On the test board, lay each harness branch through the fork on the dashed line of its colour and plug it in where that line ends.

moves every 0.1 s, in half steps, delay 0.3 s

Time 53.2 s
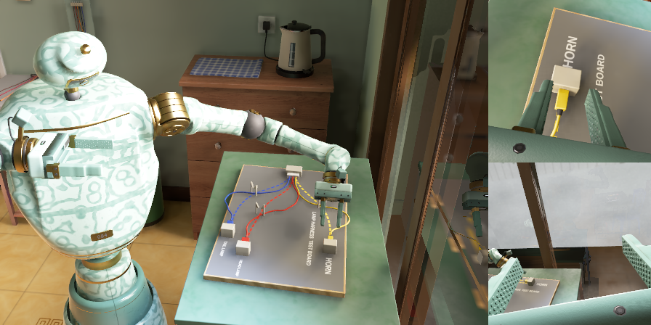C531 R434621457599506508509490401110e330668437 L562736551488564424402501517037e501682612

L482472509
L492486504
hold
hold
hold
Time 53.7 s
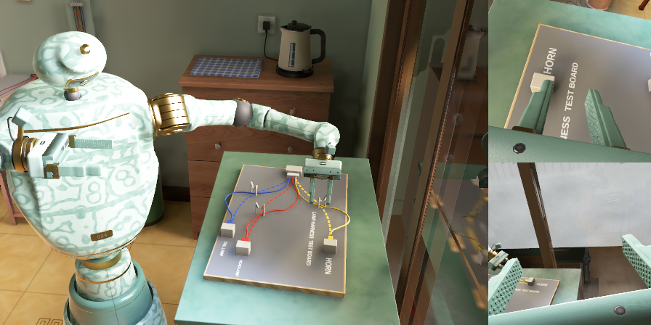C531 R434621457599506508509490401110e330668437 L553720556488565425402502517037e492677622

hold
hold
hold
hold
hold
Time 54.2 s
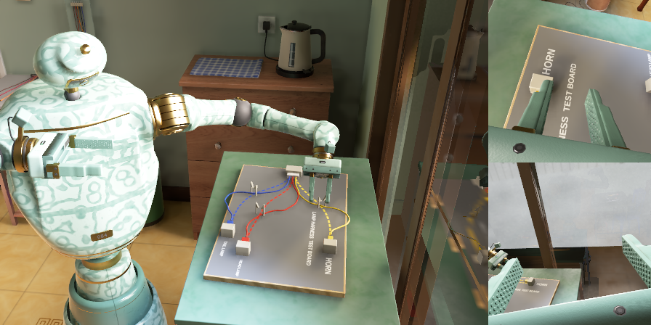C531 R434621457599506508509490401110e330668437 L553720556488564425402501517037e492677622

hold
hold
hold
hold
hold
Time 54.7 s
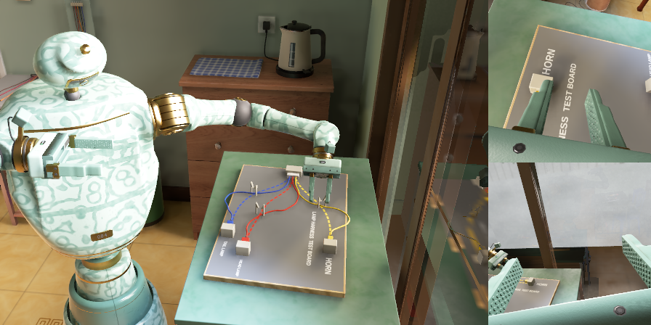C531 R434621457599506508509490401110e330668437 L553720556488564425402501517037e492677622

done
